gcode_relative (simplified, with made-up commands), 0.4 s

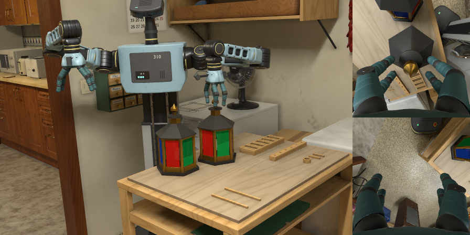R 524 -218 374, 0 0 -100, 0 100 0, 112, tips 19 -66 131, 19 66 131, -19 66 131, -19 -66 131. L 340 306 264, 0 0 -100, -90 -43 0, 64, tips 18 40 131, 19 -40 131, -19 -40 131, -19 40 131. Base. Camera 2026 360 616, -96 -13 -24, -12 99 -6

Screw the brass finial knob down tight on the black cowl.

T2 G91 G1 X-2.3 Y3.0 Z21.1 A0.0 B0.1 C-1.0 S64.1
